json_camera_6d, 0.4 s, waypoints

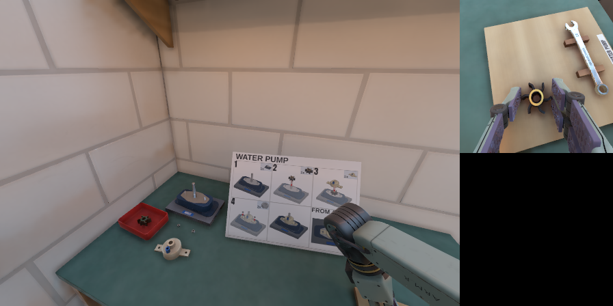R 364 368 389, 47 88 6, -60 36 -72, 42. Base. Camera 543, 0 -90 -44
{"arm": {"position": [0.364, 0.368, 0.389], "rotation": [0.654, -0.300, -0.694, -0.596, 0.361, -0.717], "gripper": 0.042}, "base": [0.000, 0.000, 0.000]}

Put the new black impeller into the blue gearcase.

{"arm": {"position": [0.350, 0.326, 0.376], "rotation": [0.655, -0.299, -0.694, -0.595, 0.361, -0.718], "gripper": 0.041}, "base": [0.000, 0.000, -0.001]}
